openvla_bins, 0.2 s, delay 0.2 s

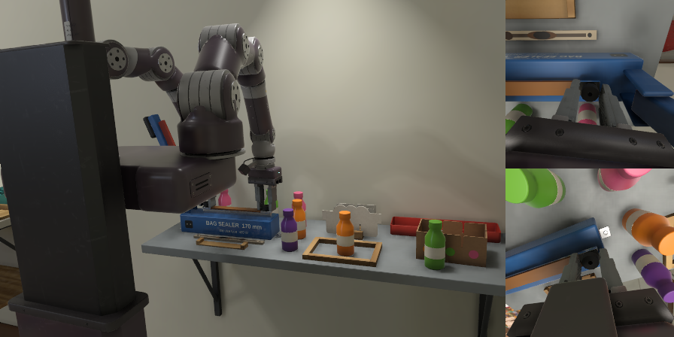R 43 116 1324, 6 98 20, 83 6 -55, 32. L -150 110 1406, 7 98 19, -83 -5 56, 32. Base. Camera 472, -6 -98 -20

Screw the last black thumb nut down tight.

128 128 128 123 46 111 86 128 128 128 123 45 112 86 128 128 128
